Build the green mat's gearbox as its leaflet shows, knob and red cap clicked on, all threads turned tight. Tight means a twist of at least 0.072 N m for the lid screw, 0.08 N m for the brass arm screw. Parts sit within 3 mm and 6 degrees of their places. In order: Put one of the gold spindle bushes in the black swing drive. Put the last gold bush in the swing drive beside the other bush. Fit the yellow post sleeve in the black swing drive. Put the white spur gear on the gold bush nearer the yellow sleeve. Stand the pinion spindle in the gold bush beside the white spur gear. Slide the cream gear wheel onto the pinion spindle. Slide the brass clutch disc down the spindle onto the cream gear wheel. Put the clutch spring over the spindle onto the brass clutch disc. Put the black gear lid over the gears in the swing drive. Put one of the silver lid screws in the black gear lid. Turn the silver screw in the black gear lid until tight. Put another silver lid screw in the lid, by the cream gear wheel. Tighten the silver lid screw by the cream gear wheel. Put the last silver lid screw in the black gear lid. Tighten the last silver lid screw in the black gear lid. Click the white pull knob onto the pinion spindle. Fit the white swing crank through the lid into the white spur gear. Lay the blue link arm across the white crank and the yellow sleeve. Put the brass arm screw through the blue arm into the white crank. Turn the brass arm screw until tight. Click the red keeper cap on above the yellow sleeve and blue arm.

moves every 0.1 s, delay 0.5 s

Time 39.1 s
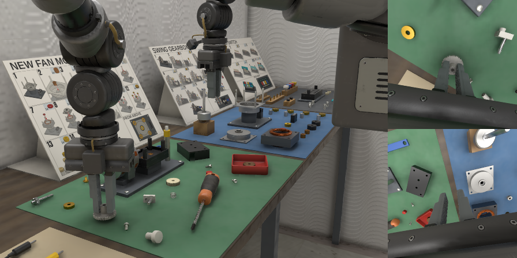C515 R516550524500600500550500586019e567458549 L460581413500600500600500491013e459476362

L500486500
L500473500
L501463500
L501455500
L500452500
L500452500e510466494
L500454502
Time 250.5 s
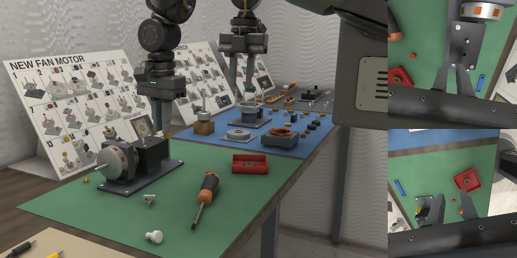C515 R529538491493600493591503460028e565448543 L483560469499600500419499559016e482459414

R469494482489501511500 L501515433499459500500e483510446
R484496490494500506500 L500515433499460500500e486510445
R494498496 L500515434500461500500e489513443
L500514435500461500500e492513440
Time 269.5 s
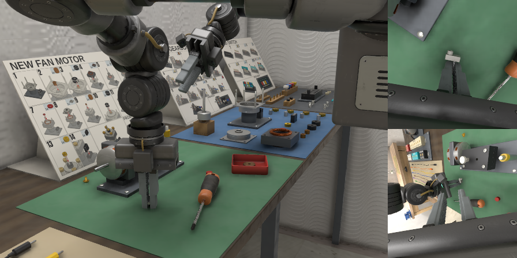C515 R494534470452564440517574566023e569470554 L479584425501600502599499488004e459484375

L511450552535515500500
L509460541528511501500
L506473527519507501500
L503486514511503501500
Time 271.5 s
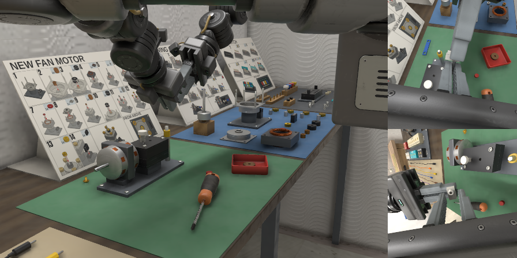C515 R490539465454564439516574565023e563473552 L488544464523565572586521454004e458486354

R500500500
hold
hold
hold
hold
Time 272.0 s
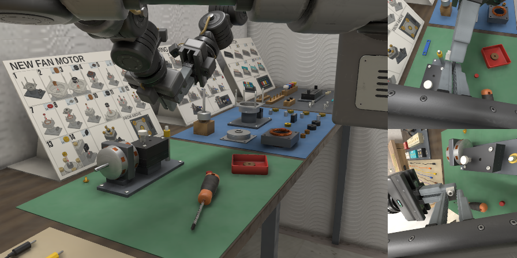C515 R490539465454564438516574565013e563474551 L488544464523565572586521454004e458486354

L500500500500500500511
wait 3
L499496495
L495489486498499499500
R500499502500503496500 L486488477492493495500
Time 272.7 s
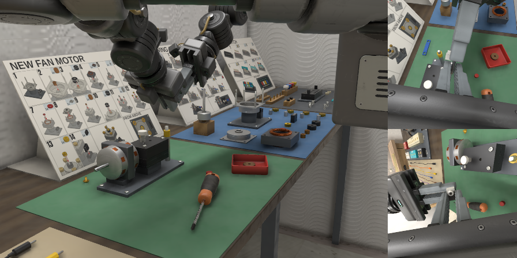C515 R490539465454564439516574565013e563474551 L488544464523565572586521454015e458486354

R501498506500508489500 L474495472483483488500
R498502508500516480500e490479488 L463505469475474483500e503472500
R492510506500525471500e477476476 L457510469470468481500e502471508
R486517503501533465500e465477465 L455512468468463482500e503472517
R484519501503537464500e460482458 L455512468469460485500e503477523
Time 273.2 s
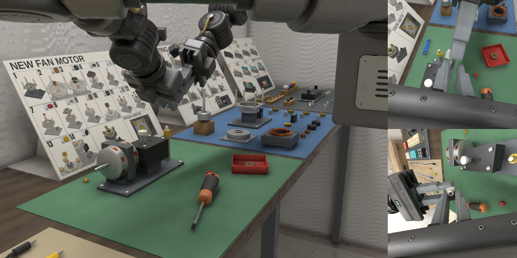C515 R490539465454564439516574565013e562474551 L487543462523566572587520454015e458485352

R484519501505539466500e460485455 L454512466469458489500e503479527
R485518502507541469500e461489452 L455511467470457492500e503483531
R486518502508543472500e462494449 L457510468472457495500e504486535
R486518502510544474500 L458510469474458498500e505486537
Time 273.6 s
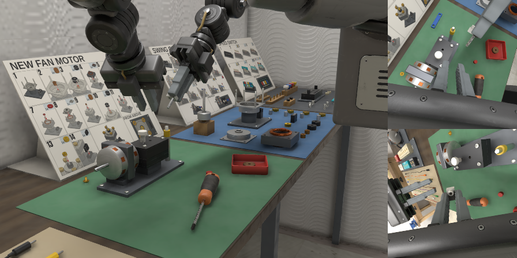C515 R489541468459573446544568559013e559468547 L475543451518580558598493479015e459476350

R485517502512544477500 L464508474478464501500e507484536
R486516502513543480500 L473506480484473503500
R489514501513537485500 L484503488490484503500
R492510501510527491500 L493501494495493502500
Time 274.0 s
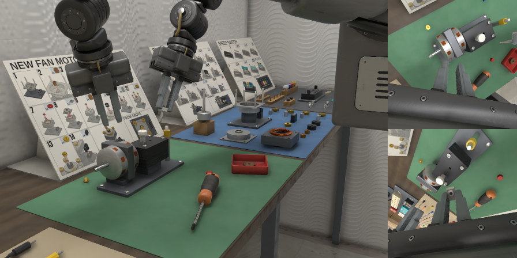C515 R483548468475591466590535526013e544462531 L458547439509595530591480537015e460468359

R495505501507516495500
hold
L501500501500500500500
hold
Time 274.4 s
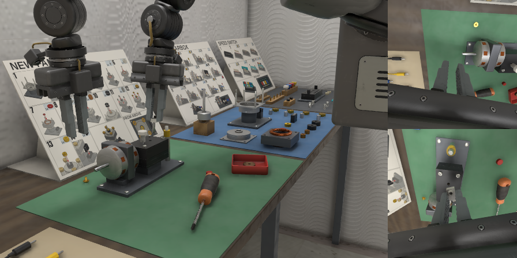C515 R478554469492599489596505474013e531463511 L444550429502600504563496578015e462463371

L500500500
R500500499
R500502499
R500503499
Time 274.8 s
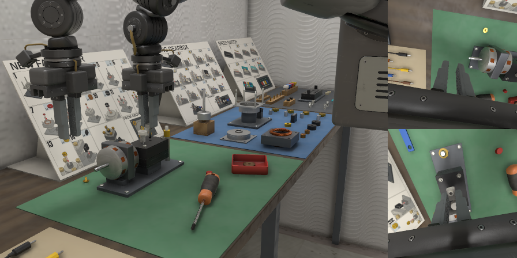C515 R475557470500600500587500450013e525466499 L443550428500600500558500581015e462463373

R500504500
hold
R501502500
hold
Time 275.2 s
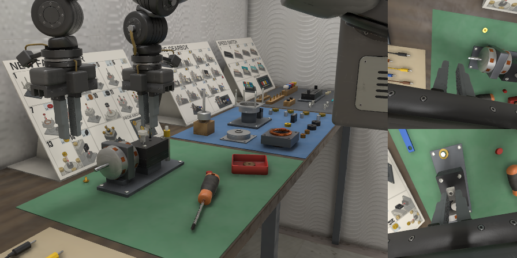C515 R475557470500600500587500450013e526466499 L443550428500600500558500581015e462463373

R500501500
R500501500
R500502500
hold
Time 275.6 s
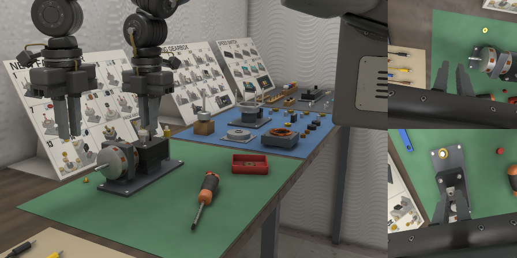C515 R475558470500600500587500450013e525467499 L443550428500600500558500581015e462463373

R500502500
R500503500
R500505500
R500506500
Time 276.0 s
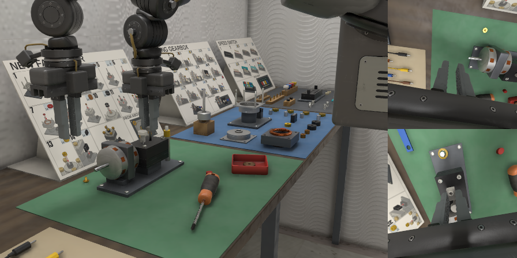C515 R476559469500600500587500450013e525467499 L443550428500600500558500581015e462463373

R501507500500501500500
R501507500
R500506500
R500506500
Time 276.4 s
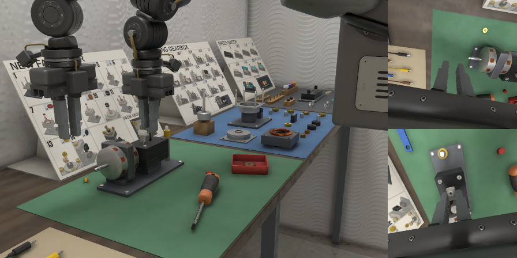C515 R475560469500600500587500450013e525468499 L443550428500600500558500581015e462463373

R500506500
R500507500
hold
hold
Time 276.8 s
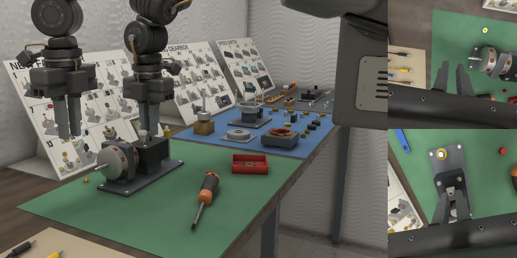C515 R476562469500600500586500449013e525470500 L443550428500600500558500581015e462463373

hold
R500501500500500500510
R500501500500500500508
hold
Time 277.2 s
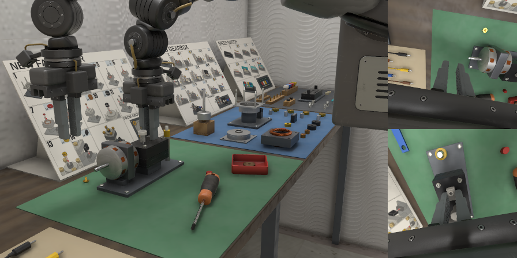C515 R475564469500600500586500449013e524471499 L443550428500600500558500581015e462463373

hold
hold
hold
hold
hold
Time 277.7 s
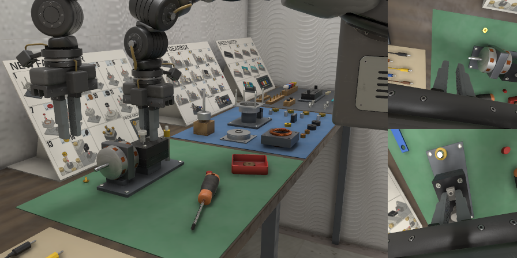C515 R475565469500600500586500449020e524472499 L443550428500600500558500581015e462463373

R501492501
R501484501
R500472502
R500467504500500500504
R499474513
R499490524500499500500e506489511
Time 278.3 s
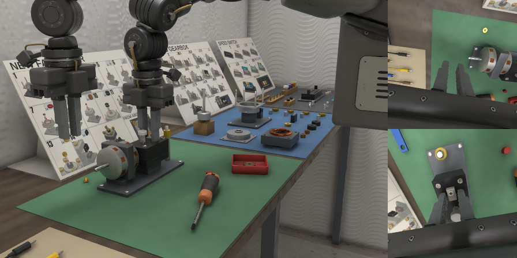C515 R475565469500600500586500449021e524472499 L443550428500600500558500581015e462463373

R497510537
R496524548
R496534554
R496536556500499500500
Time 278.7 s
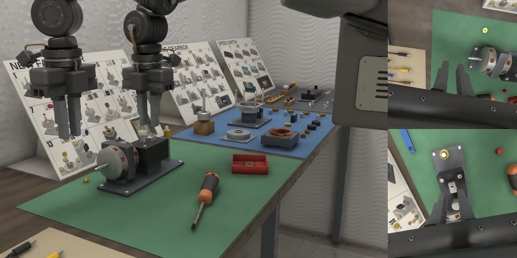C515 R475555471500600500586500450024e526466500 L443550428500600500558500581015e462463373

R496535553
R497533550
R498526538
R498517526
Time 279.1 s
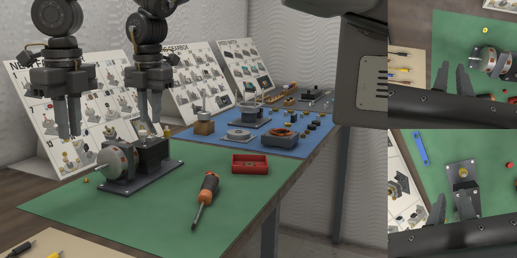C515 R475559485500600500587500450025e528466506 L443550428500600500558500581015e462463373

R499508513
R500503505501499500500
hold
hold
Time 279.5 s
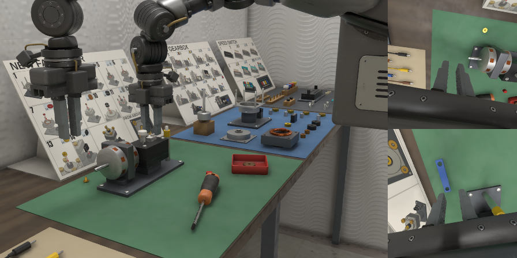C515 R473572504500600500587499451025e529475514 L443550428500600500558500581015e462463373

hold
R500507499
R500514499
R500521499
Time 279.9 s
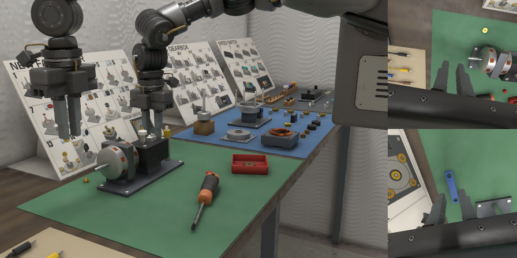C515 R473575509500600500588500452025e530479516 L443550428500600500558500581015e462463373

R500522500
R500518500e499518500
R500512500e500515501
R500505500e500509501
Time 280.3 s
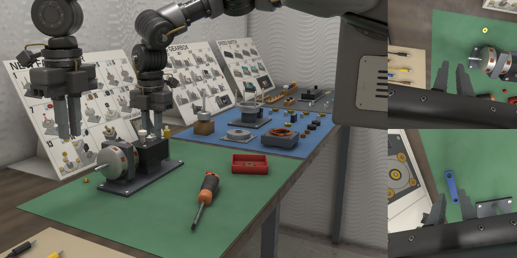C515 R473577509500600500588500452025e529480516 L443550428500600500558500581015e462463373

hold
hold
hold
hold
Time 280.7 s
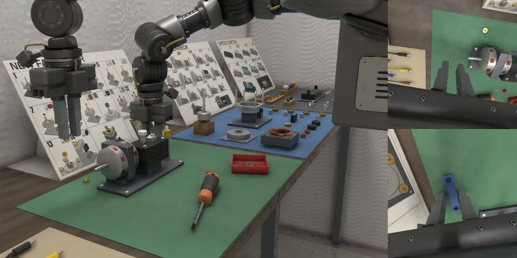C515 R473584509501600500588500452025e529486515 L442550428500600500558500581015e462463373

R500500500500499500475
hold
hold
hold
